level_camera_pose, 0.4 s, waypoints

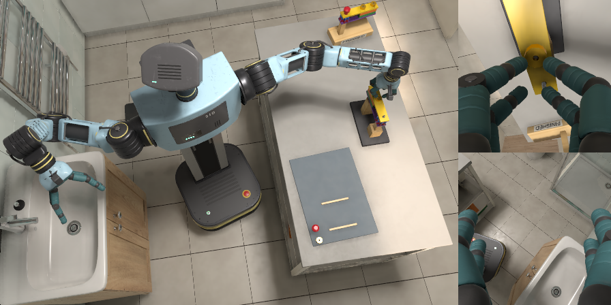R -494 1022 259, 44 73 -52, -69 -10 -72, 112, tips 19 -66 131, 19 66 131, -19 66 131, -19 -66 131. L 511 1395 785, 1 100 8, -99 0 11, 15, tips 18 16 131, 19 -15 131, -19 -16 131, -19 16 131. Base. Camera 2379, -7 93 36, 100 7 0
R376756315544573448431490428112t500500500i500500500m500500500r500500500 L628849446501600508401500511015t500500500i500500500m500500500r500500500 B500500500

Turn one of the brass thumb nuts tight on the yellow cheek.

L624849444493600505439500421016i500499500m500499500r500501500
